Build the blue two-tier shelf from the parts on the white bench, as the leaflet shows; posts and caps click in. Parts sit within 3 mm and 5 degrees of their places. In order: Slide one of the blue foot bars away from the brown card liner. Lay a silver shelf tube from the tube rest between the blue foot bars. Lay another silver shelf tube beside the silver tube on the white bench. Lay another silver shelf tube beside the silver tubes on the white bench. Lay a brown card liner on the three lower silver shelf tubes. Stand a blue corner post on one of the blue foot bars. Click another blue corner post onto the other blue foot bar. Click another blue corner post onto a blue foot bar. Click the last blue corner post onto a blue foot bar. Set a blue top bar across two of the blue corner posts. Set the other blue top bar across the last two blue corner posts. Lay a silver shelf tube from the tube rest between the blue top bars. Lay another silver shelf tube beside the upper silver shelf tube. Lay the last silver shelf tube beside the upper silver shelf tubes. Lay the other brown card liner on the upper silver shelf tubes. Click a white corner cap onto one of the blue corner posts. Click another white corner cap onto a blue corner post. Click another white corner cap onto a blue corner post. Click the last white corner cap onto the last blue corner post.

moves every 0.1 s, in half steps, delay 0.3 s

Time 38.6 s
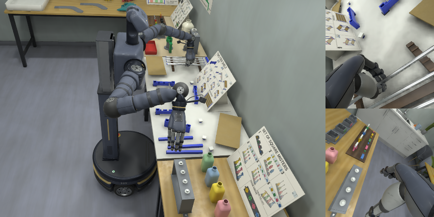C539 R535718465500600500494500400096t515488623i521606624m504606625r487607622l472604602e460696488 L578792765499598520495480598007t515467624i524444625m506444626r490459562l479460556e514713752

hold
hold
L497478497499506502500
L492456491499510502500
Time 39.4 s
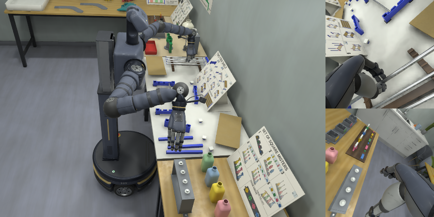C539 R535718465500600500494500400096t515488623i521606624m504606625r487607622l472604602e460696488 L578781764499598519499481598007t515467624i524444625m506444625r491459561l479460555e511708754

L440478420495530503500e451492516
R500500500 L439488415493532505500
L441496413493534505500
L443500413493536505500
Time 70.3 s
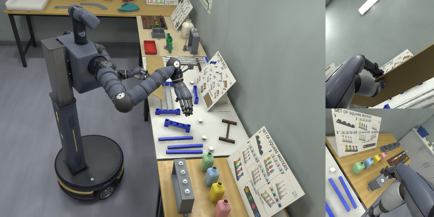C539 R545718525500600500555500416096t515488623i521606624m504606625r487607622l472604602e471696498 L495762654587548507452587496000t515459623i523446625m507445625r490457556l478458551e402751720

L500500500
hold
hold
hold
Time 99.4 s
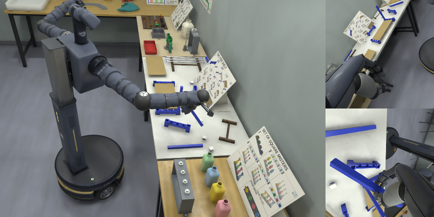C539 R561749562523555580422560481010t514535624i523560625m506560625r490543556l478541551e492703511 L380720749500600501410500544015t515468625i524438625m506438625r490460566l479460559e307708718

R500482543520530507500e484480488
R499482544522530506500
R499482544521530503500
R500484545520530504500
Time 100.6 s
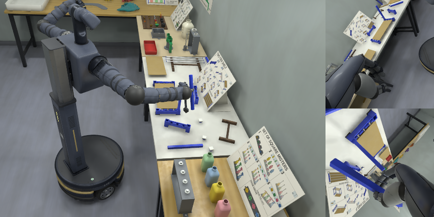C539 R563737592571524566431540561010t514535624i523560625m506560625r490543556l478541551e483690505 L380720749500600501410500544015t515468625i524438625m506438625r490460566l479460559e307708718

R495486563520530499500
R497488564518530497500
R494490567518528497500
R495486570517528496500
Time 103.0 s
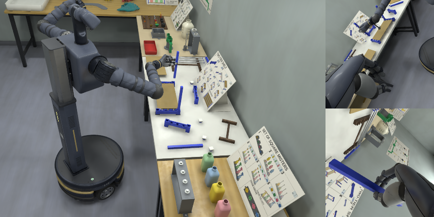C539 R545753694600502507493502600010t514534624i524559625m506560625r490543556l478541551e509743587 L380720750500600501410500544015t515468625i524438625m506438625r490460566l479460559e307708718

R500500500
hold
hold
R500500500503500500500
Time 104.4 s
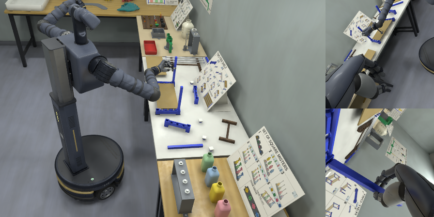C539 R544762695600499509491497600010t514534624i524559625m506560625r490543556l478541551e505749588 L380720750500600501410500544015t515468625i524438625m506438625r490460566l479460559e307708718

hold
hold
hold
R501510498t505528488i497484493m500485493
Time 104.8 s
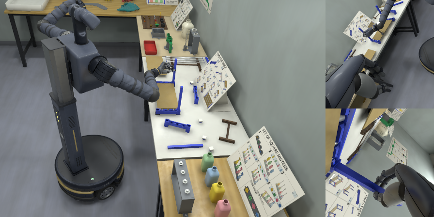C539 R544767696600499509491497600010t514534624i524559625m506560625r490543556l478541551e504750589 L380720750500600501410500544015t515468625i524438625m506438625r490460566l479460559e307708718

R501520498t505530486i497483492m500484492
R500522500t505531486i496482492
R498522499m498485493
R500528497i497483493m497486493
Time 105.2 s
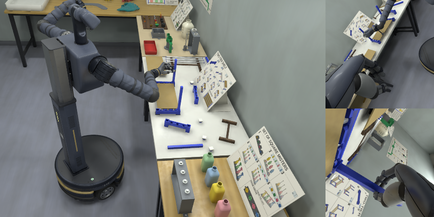C539 R544768695600499509491497600010t515534624i524559625m507560625r490543556l478541551e504751589 L380720750500600501410500544015t515468625i524438625m506438625r490460566l479460559e307708718

R501528498t508532485
R501528498i499483493m498485492
hold
Rt507532485i498485494
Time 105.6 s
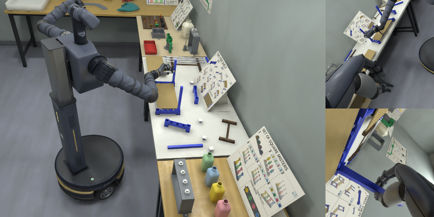C539 R544770695600498509491496599010t512534624i522559625m507560625r490543556l478541551e503752589 L379720749501600501410500544015t515468625i524438625m506438625r490460566l479460559e307708718

hold
R500524500
R498512499
R500502497t506525490i499488496m498489495
R500502500t501509498i500496499m499496499
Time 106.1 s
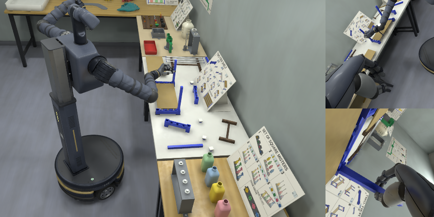C539 R544770696600498509491495599010t511534624i523559625m508559625r490543556l478541551e503752590 L379720749501600501410500544015t515468625i524438625m506438625r490460566l479460559e307708718

Rt499499500i499500500m500501500e504492501
Rt499498500i499502500m500502500
R501502498t499497499i499503499m500503499
Rt500497500i500504500m500504500
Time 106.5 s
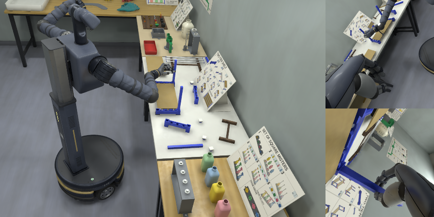C539 R544769696600499509491496600011t512534624i523559625m508560625r490543556l478541551e503752589 L380720750500600501410500544015t515468625i524438625m506438625r490460566l479460559e307708718

Rt502493500i501507500m499506500r500498504l501498502
Rt503495500i501505500l500498505
Rt503497500i501503500m499503500r500498507l500499504
Rm499501500r500500504l500499506
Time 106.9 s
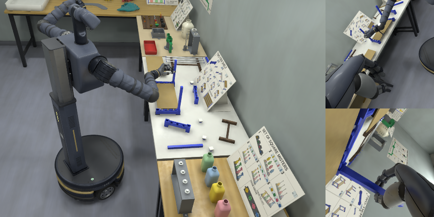C539 R544770695600499509491497600018t511530624i522562625m508563625r490543556l478541551e504751589 L380720750500600501410500544015t515468625i524438625m506438625r490460566l479460559e307708718

R497500500t502500500r500500502
R483500498r500500502l501500504
R466500497r500500502
R460500497r500500502
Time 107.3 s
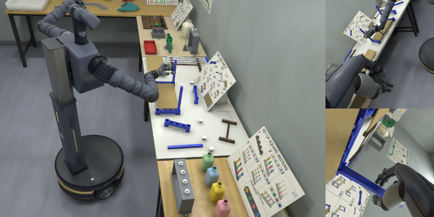C539 R544770695600499509491497600027t514526624i523567625m507568625r490541562l478539556e504751589 L380720750500600501410500544015t515468625i524438625m506438625r490460566l479460559e307708718

R466500497r500500502
R481500497
Rr500499501
R500500500
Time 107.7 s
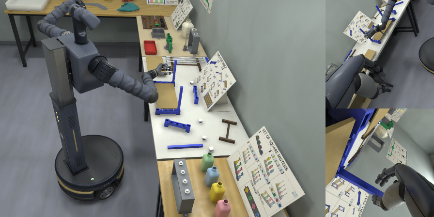C539 R538770695600499509491497600027t515526624i523568625m507568625r490541564l479539560e503753589 L380720750500600501410500544015t515468625i524438625m506438625r490460566l479460559e307708718

hold
hold
R500500500e487518497
Re471538491
Re463546491
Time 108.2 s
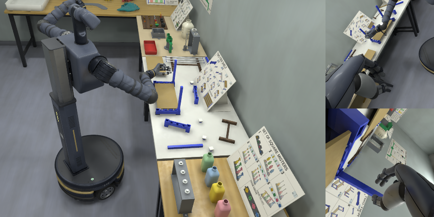C539 R536770695600499509491497600027t515526624i523568625m507568625r490540566l479539560e502753589 L380720750500600501410500544015t515468625i524438625m506438625r490460566l479460559e307708718

Re458544493
Re456544496
Re453542499
Re452540500
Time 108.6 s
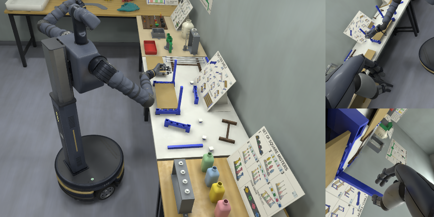C539 R536770695600500509491497600027t515526624i523568625m507568625r490540566l479539560e497760587 L380720750500600501410500544015t515468625i524438625m506438625r490460566l479460559e307708718

Re463528502
hold
hold
hold
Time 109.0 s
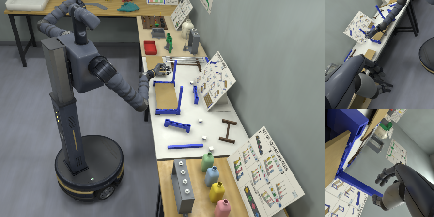C539 R536770695600500509491497600027t515526624i523568625m507568625r490540566l479539560e487769587 L380720750500600501410500544015t515468625i524438625m506438625r490460566l479460559e307708718

R480498493504506501500
R458494481510512501500
R445486462517516502500
R447478442523522501500
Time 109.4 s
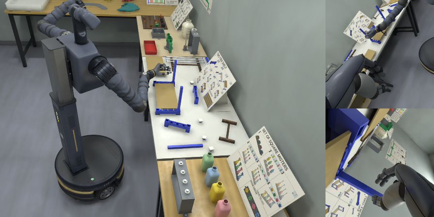C539 R536770694600499508492496600027t515526624i523568625m507568625r490540566l479539560e485770587 L380720750500600501410500544015t515468625i524438625m506438625r490460566l479460559e307708718

R460474427524526503500
R478474419524526503500
R492476418527528503500
R498478421527528503500
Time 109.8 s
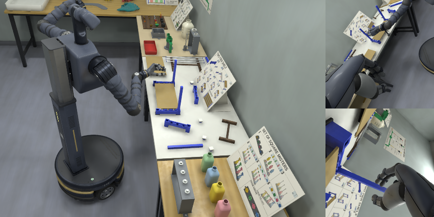C539 R524766684600501495505482598027t515526624i523568625m507568625r490540566l479539560e476776584 L380720750500600501410500544015t515468625i524438625m506438625r490460566l479460559e307708718

R504478423526528501500e482508478
R507480426526528501500e486506482
R510482429527528503500e483506485
R511484430527528503500e484506488
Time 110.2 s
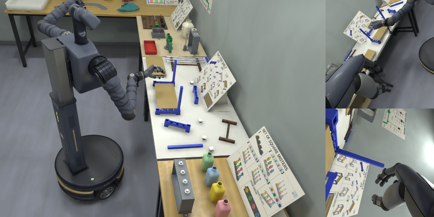C539 R522761666597507476525464590027t515526624i523568625m507568625r490540566l479539560e469780577 L380720750500600501410500544015t515468625i524438625m506438625r490460566l479460559e307708718

R513486431526528504500
R514486432526528504500
R513488434526528501500
R514488435526526501500
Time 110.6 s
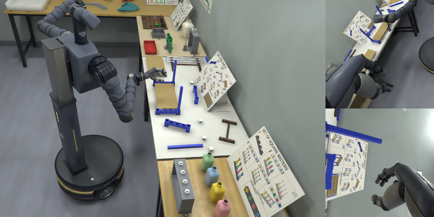C539 R524758649590516459543448574027t515526624i523568625m507568625r490540566l479539560e466781573 L380720750500600501410500544015t515468625i524438625m506438625r490460566l479460559e307708718

R516490434526526504500
R516492434526528504500
R516492437524528503500e499502502
R517492438524526503500
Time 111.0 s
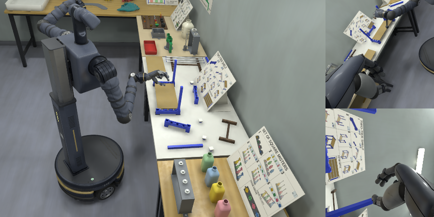C539 R527756634580528446557437552027t515526624i523568625m507568625r490540566l479539560e462783572 L380720750500600501410500544015t515468625i524438625m506438625r490460566l479460559e307708718

R519494436527526503500
R517496435527528503500
R516496437526528504500
R517496438526526504500
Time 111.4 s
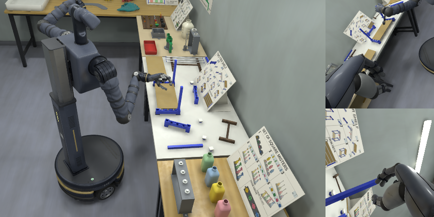C539 R531755619567541438567431526027t515526624i523568625m507568625r490540566l479539560e461783572 L380720750500600501410500544015t515468625i524438625m506438625r490460566l479460559e307708718

R519496436524526503500
R520498435524526503500e510496501
R518500434526526504500
R518502434526526504500
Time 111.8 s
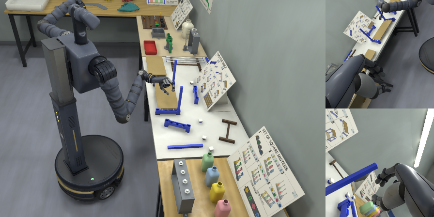C539 R534754605552556436571430497027t515526624i523568625m507568625r490540566l479539560e460783573 L380720750500600501410500544015t515468625i524438625m506438625r490460566l479460559e307708718

R520504435526526501500
R520504435526528501500
R520506432526528504500
R518508431526526504500e520494502
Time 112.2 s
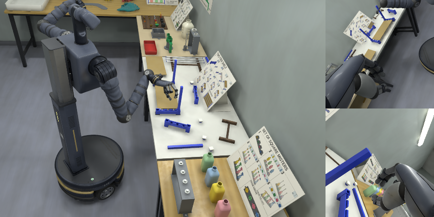C539 R537755592540568439571435473027t515526624i523568625m507568625r490540566l479539560e462783574 L380720749500600501410500544015t515468625i524438625m506438625r490460566l479460559e307708718

R518510431524526503500
R520512429524526503500
R522514429527526503500
R521516428527526503500
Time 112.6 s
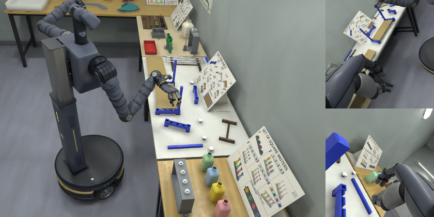C539 R542757576525582448562446444027t515526624i523568625m507568625r490540566l479539560e465782575 L380720750500600501410500544015t515468625i524438625m506438625r490460566l479460559e307708718

R519522426524526503500
R521526425524526503500e525488493
R521530425524526503500e525488496
R521536425524526503500e525486520
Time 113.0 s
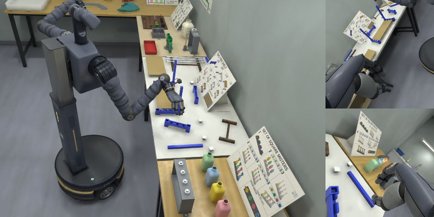C539 R546762560513592462550461423027t515526624i523568625m507568625r490540566l479539560e470780576 L380720750500600501410500544015t515468625i524438625m506438625r490460566l479460559e307708718

R521548425526526504500e524486521
R520558429524526503500
R516568437523524501500
R512574450523522501500
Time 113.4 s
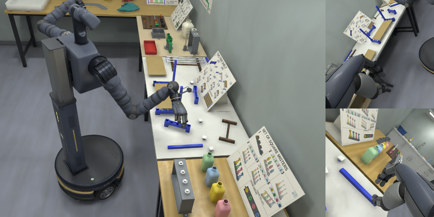C539 R550770544504598479534479408027t515526624i523568625m507568625r490540566l479539560e475777578 L380720749500600501410500544015t515468625i524438625m506438625r490460566l479460559e307708718

R509564468517518502500
R505544486510512501500
R501522496
hold
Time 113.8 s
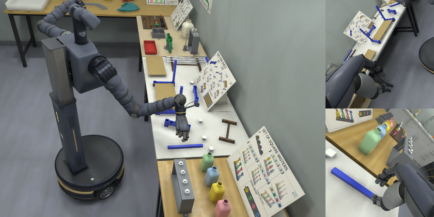C539 R553785532500600497517497401027t515526624i523568625m507568625r490540566l479539560e480775578 L380720749500600501410500544015t515468625i524438625m506438625r490460566l479460559e307708718

R498500499
hold
R500502500
R500514500
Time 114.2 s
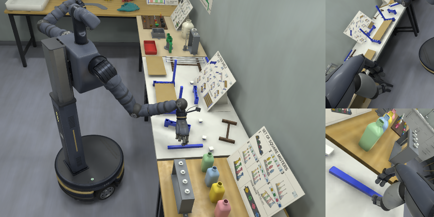C539 R554789531500600500513500401027t515526624i523568625m507568625r490540566l479539560e480775578 L380720750500600501410500544015t515468625i524438625m506438625r490460566l479460559e307708718

R500528500
R500538500
R500542500
R500536500
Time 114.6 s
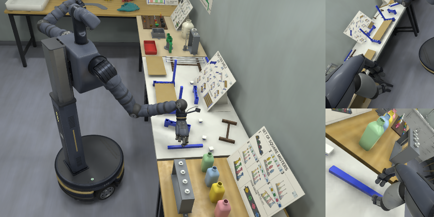C539 R554791531500600500513500401027t515526624i523568625m507568625r490540566l479539560e479775578 L380720750500600501410500544015t515468625i524438625m506438625r490460566l479460559e307708718

R500524500
R500512500
hold
hold
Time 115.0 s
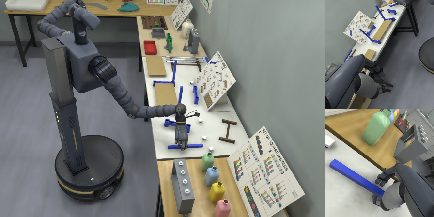C539 R554799531500600500513500401027t515526624i523568625m507568625r490540566l479539560e477776578 L380720750500600501410500544015t515468625i524438625m506438625r490460566l479460559e307708718

Rt500503500i500497500m500496500
Rt500504500i500496500
Ri500496500m500496500
Rt500503500i500496500m500495500
Rt500503500i500496500
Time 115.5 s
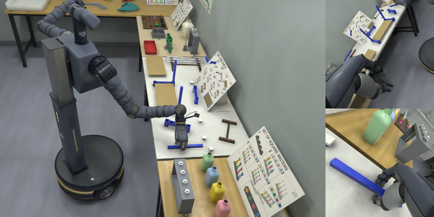C539 R554800531500600500513500401024t515527624i523566625m507566625r490540566l479539560e476777578 L380720750500600501410500544015t515468625i524438625m506438625r490460566l479460559e307708718

Rt500503500i500496500m500495500
Rt500503500i500496500m500495500
Rt500499500i500495500m499500500
Rt500505499i500498499m499498499
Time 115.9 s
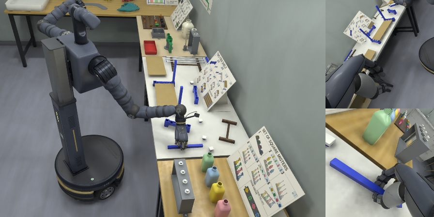C539 R554800531500600500513500401015t515531624i524561625m507561625r490540566l479539560e476777578 L380720750500600501410500544015t515468625i524438625m506438625r490460566l479460559e307708718

Rt501516495i499494498m499494497r500500498l500500498
Rt503526490i498490495m500489494r500500497
Rt503527489i498488495m500487494r500500497l501500497
R500498500i498487495m499486494r500500497
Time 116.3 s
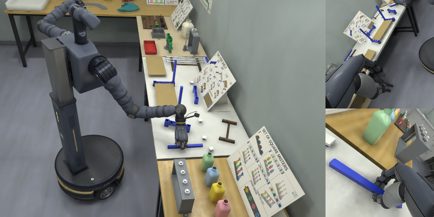C539 R554800531500600500513500401013t515531624i524559625m506559625r490540566l479539560e476777578 L380720750500600501410500544015t515468625i524438625m506438625r490460566l479460559e307708718

R500486500t503525490r500500497l501501497
R500470500i497487495r500500497
R500458500r500500497l500500498
R500452500r500501497l500500498
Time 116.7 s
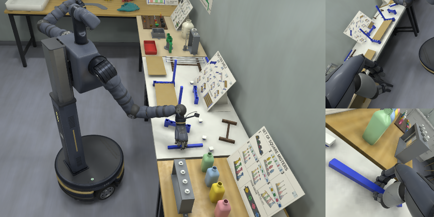C539 R554800531500600500513500401010t515533624i524559625m506559625r490540562l479539556e476777578 L380720750500600501410500544015t515468625i524438625m506438625r490460566l479460559e307708718

R500458500
R500470500m500488494r500501498l500501498
hold
R501496498
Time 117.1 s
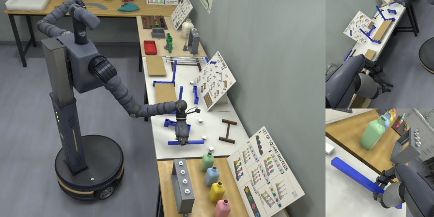C539 R554791531500600500513500401010t516533624i524559625m505558625r490541558l479540553e479775578 L380720750500600501410500544015t515468625i524438625m506438625r490460566l479460559e307708718

Rr499501499l500501499
hold
R499496502
R500478506496496499500r500501499e499502492
R502454513489490498500
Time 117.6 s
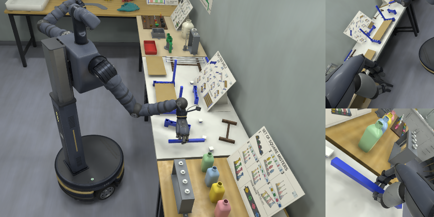C539 R554788531500600500513500401010t516533624i524559625m506558625r490541557l479541552e481774578 L380720750500600501410500544015t515468625i524438625m506438625r490460566l479460559e307708718

R505430528481482497500e501498511
R506416545477478496500e503498521
R508418558473476495500
R510428565473474495500
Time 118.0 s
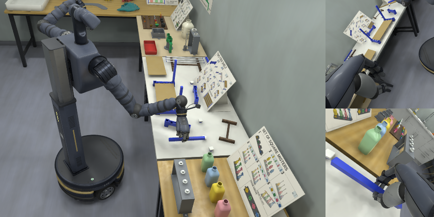C539 R554783532501600496517496401010t516533624i524559625m506558625r490542556l478542551e481774577 L380720749500600501410500544015t515468625i524438625m506438625r490460566l479460559e307708718

R510438567473474495500
R507444568473476495500
R505450571473476495500
R505454571471476496500
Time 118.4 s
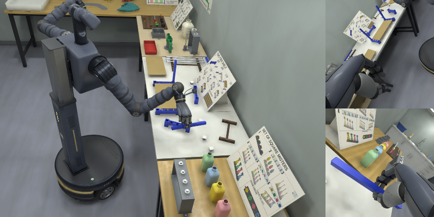C539 R556765544507597477534476409010t516533624i524559625m506558625r490543556l478542551e481774581 L380720750500600501410500544015t515468625i524438625m506438625r490460566l479460559e307708718

R505458571471476496500
R502462571471474496500
R500466569473474497500e494504495
R499468568473476497500
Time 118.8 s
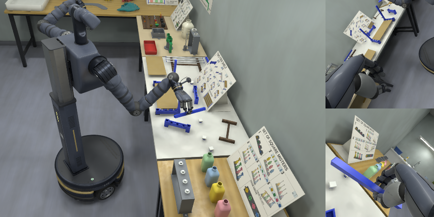C539 R557754557516591461546458422010t516533624i524559625m506558625r490543556l478542551e479775583 L380720750500600501410500544015t515468625i524438625m506438625r490460566l479460559e307708718

R496470568471476496500
R493474571471476496500
R492476570473476497500
R490480569473476497500
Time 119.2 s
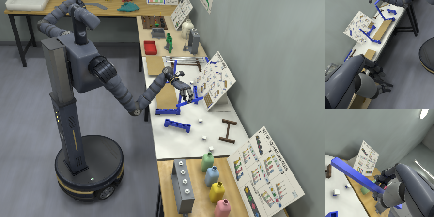C539 R558746572527580446558442443010t516533624i524559625m506558625r490543556l478542551e478775583 L380720750500600501410500544015t515468625i524438625m506438625r490460566l479460559e307708718

R489482567471476496500t501525490m500487493r500501500
R486484568470476498500
R485484569472474499500e499502492
R482486569473474497500e501500490
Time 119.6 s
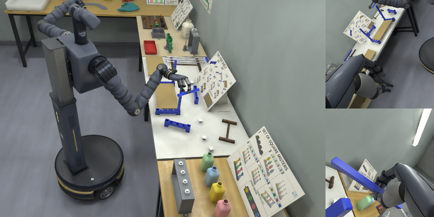C539 R557739589541564435565429472010t516533624i524559625m506558625r490543556l478542551e477776583 L380720750500600501410500544015t515468625i524438625m506438625r490460566l479460559e307708718

R480488568473476497500
R479490567472476499500
R477494568472476499500
R475496568472476499500
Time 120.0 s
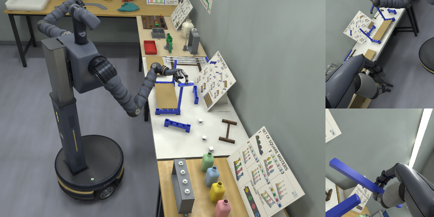C539 R553735604555548432566425501010t515533624i524558625m507558625r490543556l478542551e476777582 L380720750500600501410500544015t515468625i524438625m506438625r490460566l479460559e307708718

R473498567472476499500
R472498566472474499500
R470500567472474499500e502500494
R467502567472476499500e504498498
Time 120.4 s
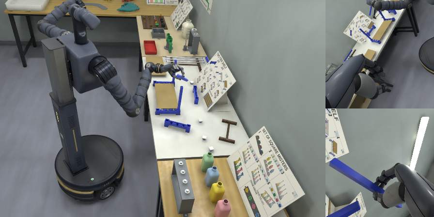C539 R549732620568532434563428529010t515533624i524558625m507558625r490543556l478542551e475777582 L380720750500600501410500544015t515468625i524438625m506438625r490460566l479460559e307708718

R467502567470476500500
R465504567472474502500
R462508568473474500500
R460510569473474500500
